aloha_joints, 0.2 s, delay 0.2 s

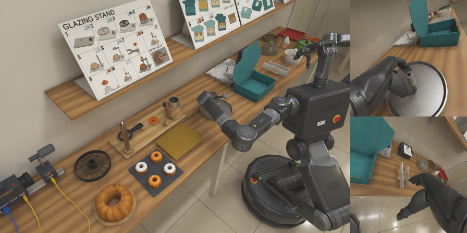R joints 15 139 40 131 114 -61 67, 398 -175 192, 0 0 -100, 100 0 0, 96, tips 15 -12 123, 21 106 124, 4 106 125, -13 107 122, -28 104 102. L joints 101 118 -81 111 138 -63 -36, 344 448 48, 2 -39 -92, -89 41 -19, 48, tips 15 -15 124, 24 -77 126, 6 -78 125, -10 -40 66, -21 -39 60. Torso joints 114. Base. Camera -597 1042 987, 68 -24 -69, -33 -94 0
[1.755, 2.056, -1.419, 1.931, 2.405, -1.095, -0.637, 0.49, 0.015, -0.015, 0.124, 0.024, -0.077, 0.126, 0.006, -0.078, 0.125, -0.010, -0.040, 0.066, -0.021, -0.039, 0.060, 0.258, 2.422, 0.704, 2.289, 1.986, -1.058, 1.167, 1.00, 0.015, -0.012, 0.123, 0.021, 0.106, 0.124, 0.004, 0.106, 0.125, -0.013, 0.107, 0.122, -0.028, 0.104, 0.102, 0.114, 0.000, 0.000, 0.000]

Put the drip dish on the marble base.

[1.755, 2.056, -1.419, 1.931, 2.405, -1.095, -0.637, 0.35, 0.015, -0.021, 0.124, 0.024, -0.068, 0.126, 0.006, -0.070, 0.125, -0.010, -0.040, 0.067, -0.021, -0.039, 0.060, 0.258, 2.422, 0.704, 2.289, 1.986, -1.058, 1.167, 1.00, 0.015, -0.012, 0.123, 0.021, 0.106, 0.124, 0.004, 0.106, 0.125, -0.013, 0.107, 0.122, -0.028, 0.104, 0.102, 0.114, 0.000, 0.000, 0.000]
